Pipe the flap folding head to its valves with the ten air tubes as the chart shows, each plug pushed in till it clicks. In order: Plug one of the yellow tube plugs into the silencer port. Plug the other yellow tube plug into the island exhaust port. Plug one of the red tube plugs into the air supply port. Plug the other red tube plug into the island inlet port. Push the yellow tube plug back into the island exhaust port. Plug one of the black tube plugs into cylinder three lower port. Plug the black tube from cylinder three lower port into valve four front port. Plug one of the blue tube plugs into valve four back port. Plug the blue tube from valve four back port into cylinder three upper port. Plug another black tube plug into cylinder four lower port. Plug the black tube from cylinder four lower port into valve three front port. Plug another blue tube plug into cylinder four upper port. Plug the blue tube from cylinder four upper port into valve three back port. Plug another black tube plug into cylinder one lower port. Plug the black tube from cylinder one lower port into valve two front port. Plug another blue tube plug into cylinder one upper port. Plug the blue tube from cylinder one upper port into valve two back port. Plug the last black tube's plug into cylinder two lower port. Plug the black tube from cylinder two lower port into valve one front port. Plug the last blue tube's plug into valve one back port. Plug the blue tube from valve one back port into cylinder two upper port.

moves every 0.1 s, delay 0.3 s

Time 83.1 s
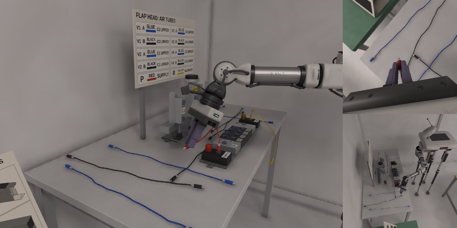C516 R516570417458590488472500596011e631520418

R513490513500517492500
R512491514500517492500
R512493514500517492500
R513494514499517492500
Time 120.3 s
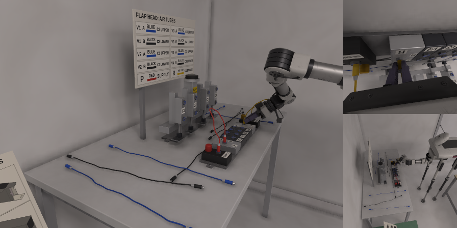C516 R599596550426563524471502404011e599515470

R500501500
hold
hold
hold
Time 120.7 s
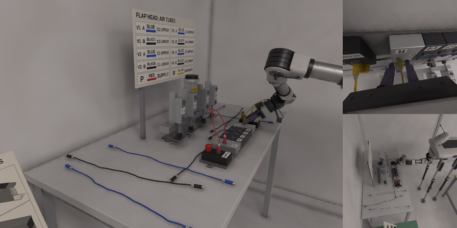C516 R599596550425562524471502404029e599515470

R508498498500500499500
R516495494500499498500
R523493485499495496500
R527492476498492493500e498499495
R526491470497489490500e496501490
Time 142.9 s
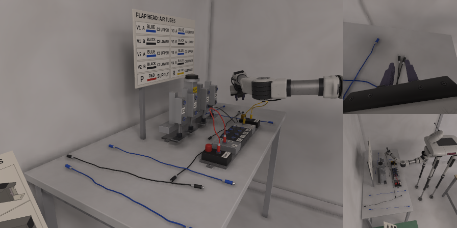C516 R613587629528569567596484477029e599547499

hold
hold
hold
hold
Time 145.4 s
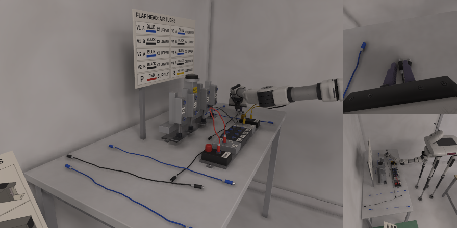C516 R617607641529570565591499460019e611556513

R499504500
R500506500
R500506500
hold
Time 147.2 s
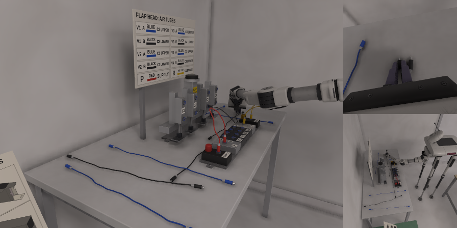C516 R616607641529570566592500460011e611555513

R500479500
hold
hold
hold
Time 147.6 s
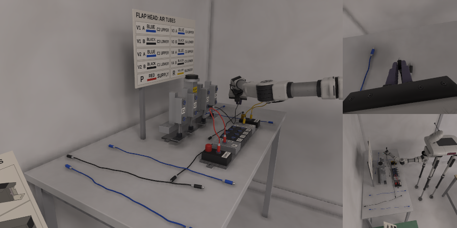C516 R616593641528570565592501460011e608548512

hold
hold
hold
hold
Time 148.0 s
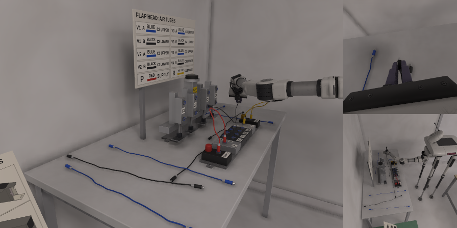C516 R616591641529570566592500460011e608548512

R500499498499501500500
R499491491496503501500
R498480483493506503500
R496470474490509505500
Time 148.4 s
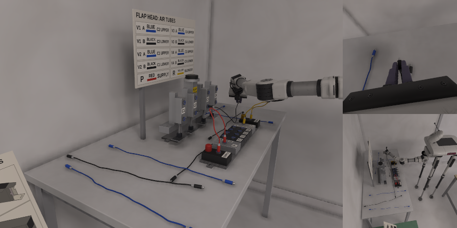C516 R616591641529570566592500460011e608548512

R496464468488511507500
R495462466487512508500
R495462465486512508500
R494463465487512509500
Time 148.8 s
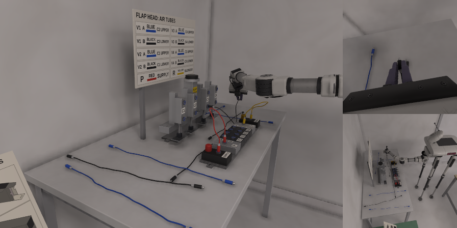C516 R615582632530578554587500451011e605537510

R494465464487512510500
R493469461487512510500
R493473459488512510500
R492479456489512511500
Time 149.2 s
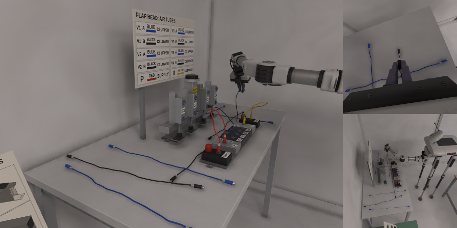C516 R613566617526591533577501436011e604523508

R491484454489512511500
R490489452489511512500
R489494450490512512500
R489497448491512512500
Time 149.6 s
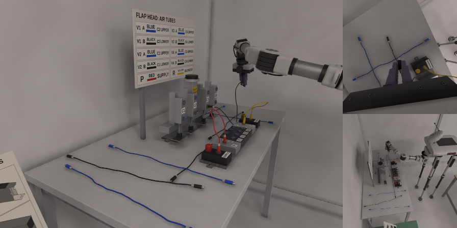C516 R609555599515598514565501424011e601512500

R489499447491512513500
R489499447492512514500
R488499448493512514500
R488499448493511514500
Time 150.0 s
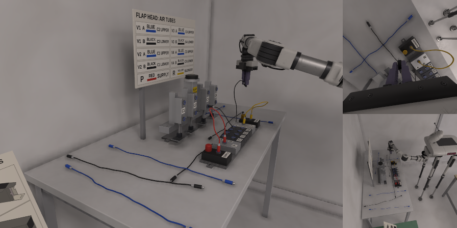C516 R605553578498600499551501414011e597505486

R488499448493511514500
R489500449494512514500
R489502452495512514500
R490510460496511515500e500497465
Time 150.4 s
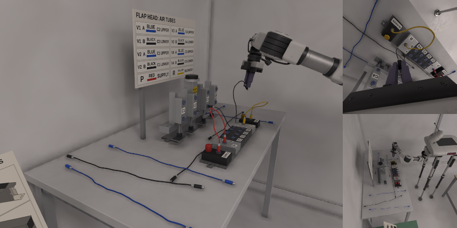C516 R600553558478597492537501407011e595499473

R491519470497511515500e495512475
R494530482497512515500e493518488
R495539492498511515500
R497543498499511515500
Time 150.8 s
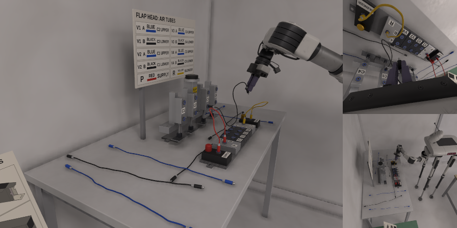C516 R595554538456590492520501402011e596495456

R498543501500511514500
R499539501500507509500
R500533500
R501526500
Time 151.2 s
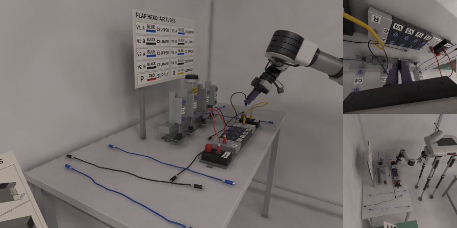C516 R593570533436577498503500400011e593501455

R501519501
R500511500
hold
hold
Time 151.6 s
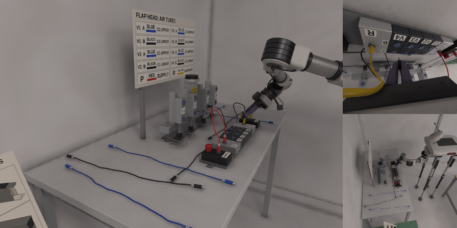C516 R592584533430572502497500400011e591507460

hold
hold
hold
hold
R500504500
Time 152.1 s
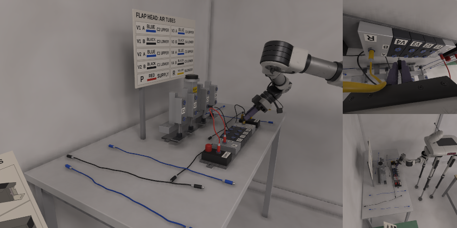C516 R592587533430572502497500400011e591509461

R499509500500500501500e497508501
R499512499
R499513499
R500511500
R500509500
R500508500
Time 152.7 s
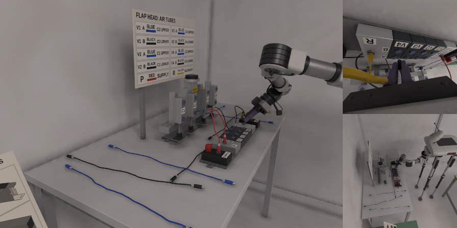C516 R592590533430571502497500400011e590511461

R500506500
R501504500
hold
hold
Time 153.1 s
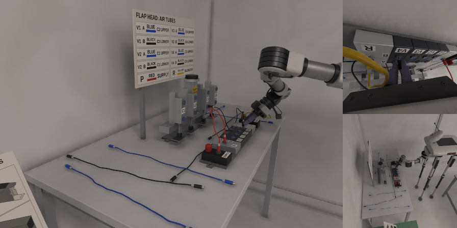C516 R592595533430571502497500400011e590514463

hold
R500505500
R500507500
R501509500
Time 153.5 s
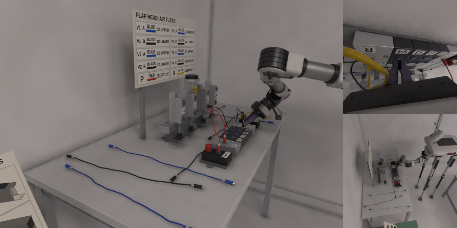C516 R592595533429571502497500400011e590514463

R501510500
R500509500
R500508500
hold
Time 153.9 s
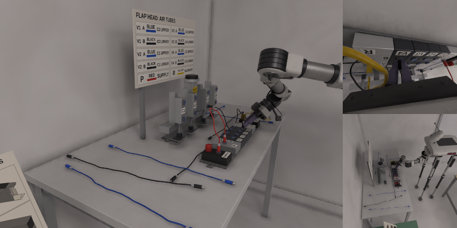C516 R592596533429570502497500400011e589515464

hold
R500505500
R500501500
R500499500
R501498500
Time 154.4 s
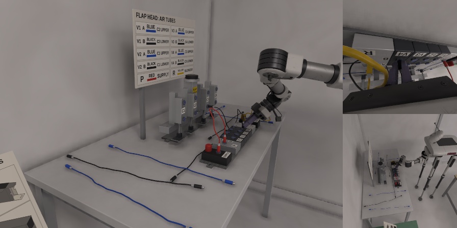C516 R592597533429570502497500400011e589515464

hold
hold
R501499500500500501518
hold
hold
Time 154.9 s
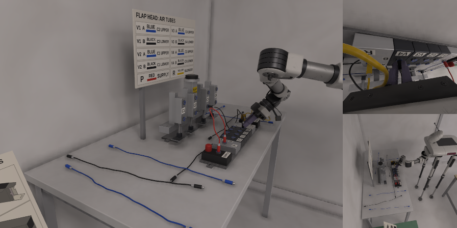C516 R592597533430571502497500400011e589515463

hold
hold
R500500500
hold
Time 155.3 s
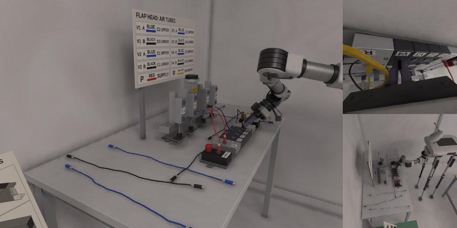C516 R592596533429571502497500400022e590515464

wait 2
R508498500
R515493498
R518481490
R516470482500500499500e503483483
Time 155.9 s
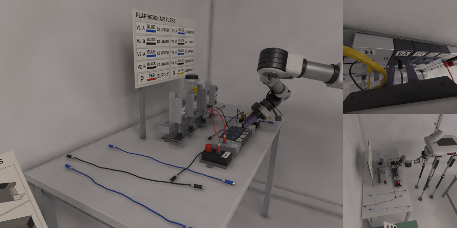C516 R592596533429571502497500400029e590515464

R512463479500499497500e505480474
R508462480500497495500
R505463484500494491500
R502465488500491487500
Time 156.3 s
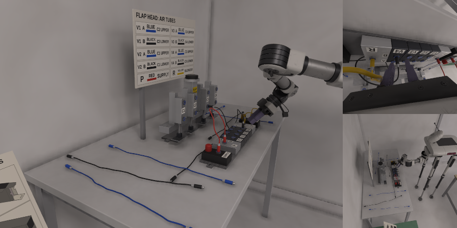C516 R600587528430572502497500400029e591508458

R500467492501490485500
R500469496501491484500
R501475504502491485500
R502483514502490485500
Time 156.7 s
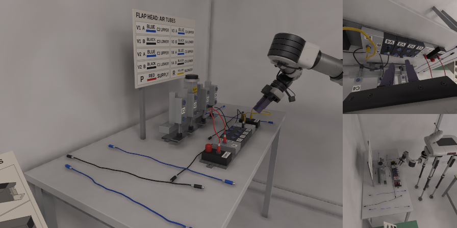C516 R602571521442581496507500400029e594501445

R504491524503490485500
R505497532503491485500e492514525
R505500537504491485500e492517529
R505501539505491486500
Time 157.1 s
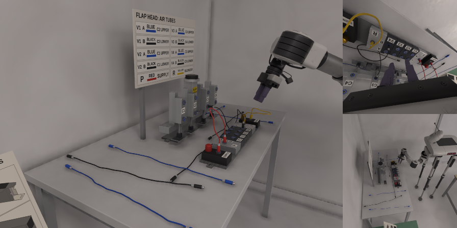C516 R603561525463592492521500402029e593503445

R505501539505491486500
R505501538505491487500
R504501532505492489500
R503500523504494492500
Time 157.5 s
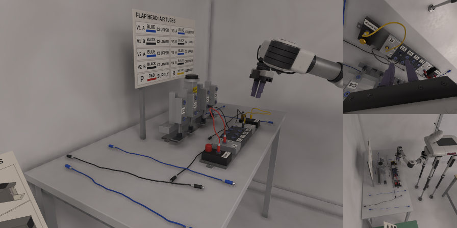C516 R605561541485599494534500406029e590509458

R501500513503497496500
hold
hold
hold
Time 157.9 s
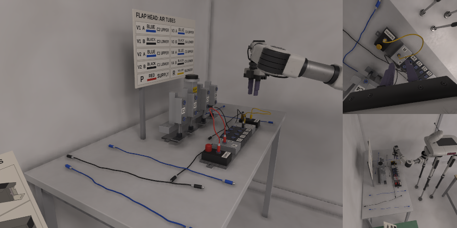C516 R606561552500600499544499410029e590513464

hold
hold
B501497500
B504491500
B508485500
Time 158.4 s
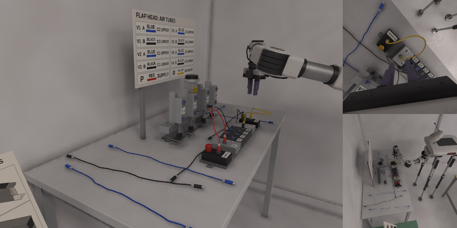C516 R606561553500600500544500410029e590514464

B511479500
B513473501
B515469501
B517465501
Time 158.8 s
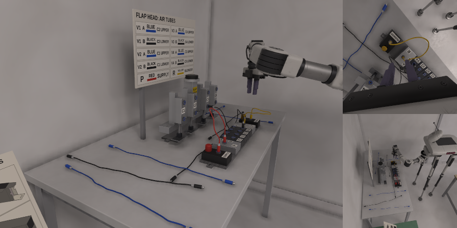C516 R607561560500600500544500410029e590514471

B519462500
B520460500
B520459501
B520458501
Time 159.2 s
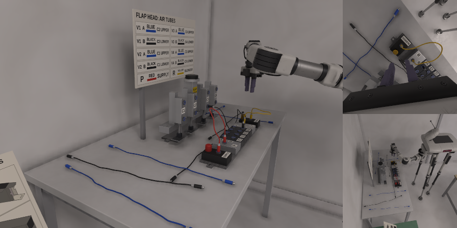C516 R608561576500600500544500410029e592514487

B520459501
B519461500
B517465501
B515468501
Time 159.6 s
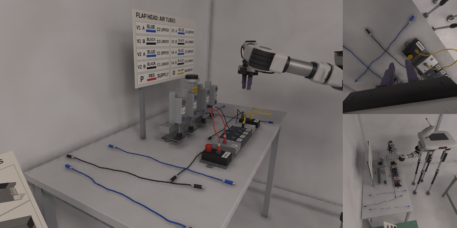C516 R610561593500600500545500410029e594514502

B514472501
B511477500
B508483500
B505490500
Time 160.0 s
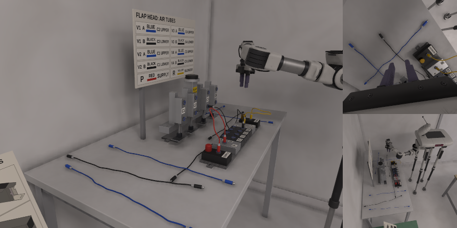C516 R612561609500600500545500411029e595514519

B503496500
hold
hold
hold
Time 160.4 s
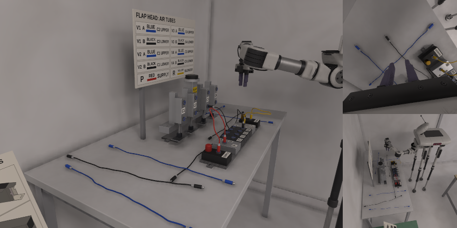C516 R612561617500600500545500411029e596514528

hold
hold
hold
R500500513502498496500
R498500526504496492500
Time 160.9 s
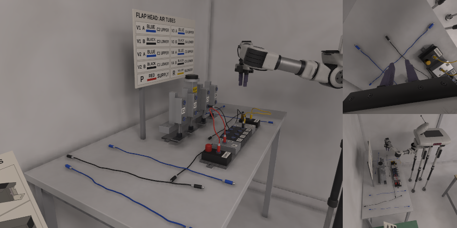C516 R612561616500600500545500411029e596514527

R491500538506494490500
R485499544507492489500
R483499546508490487500
R483500546509490487500
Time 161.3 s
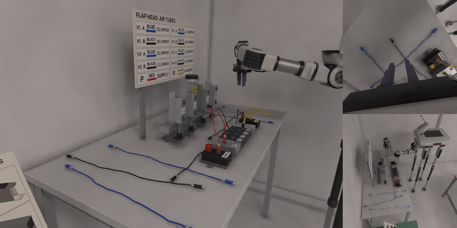C516 R610561626510599506549500413029e596517534

R482505545510490488500
R483510544511490488500
R484518539511490488500
R487525534511490489500
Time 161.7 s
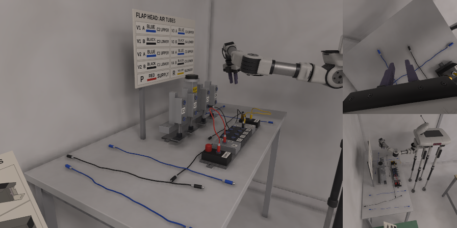C516 R603561646527594520561499421029e598524546

R489533529512490489500
R491539525513489489500
R492542523513489490500
R493541521512490491500
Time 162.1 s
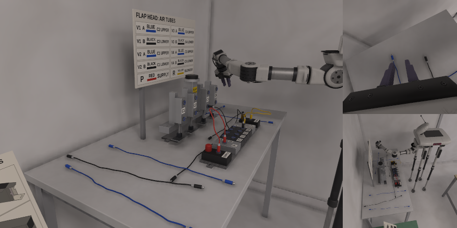C516 R598572661539583539572499430029e599537552

R497539517509494494500
R501536512
R503529508501499500500
R503521506
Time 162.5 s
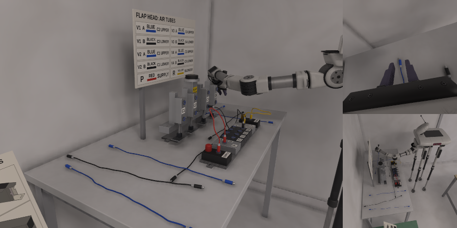C516 R595589670543570557580499440029e602553552

R502512503
hold
hold
hold
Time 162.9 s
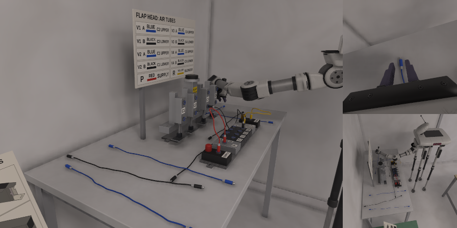C516 R596599673543570558581500441029e604557554

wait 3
R504508505500503500490
R508516510500506500500
R508520510500505500500
R505519506500503500500
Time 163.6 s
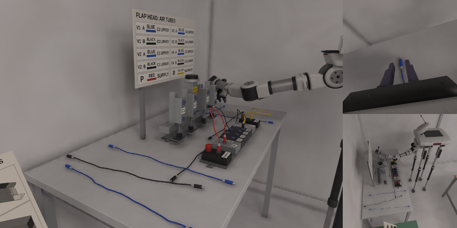C516 R596599673542570558581500441029e604557554

R502516502500502500500
R501511501
R500506500
hold
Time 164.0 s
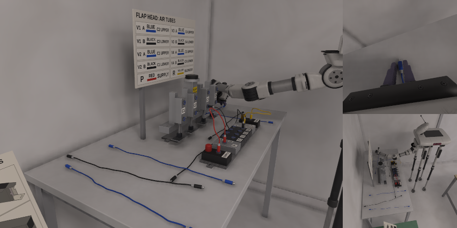C516 R599607676547570555576500435019e609560562

hold
hold
R500502500500500500482
hold
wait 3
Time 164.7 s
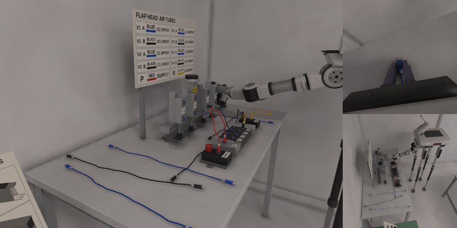C516 R599609677547569555576500435019e609561562

hold
R500500500
R500490500
R500477500
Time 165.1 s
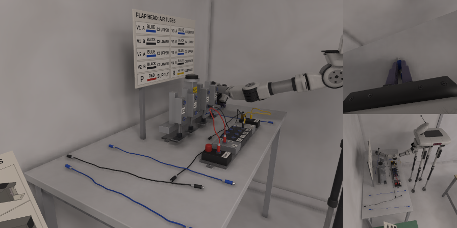C516 R599609676547569555576500435011e609561562

R499461500
R500454500
R500469500
R500489500
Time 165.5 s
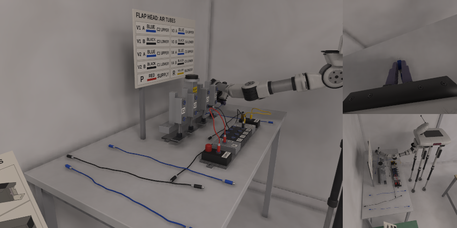C516 R599600676547569555576500435011e607557561

hold
hold
R504490499499496501500
R509478498497491502500
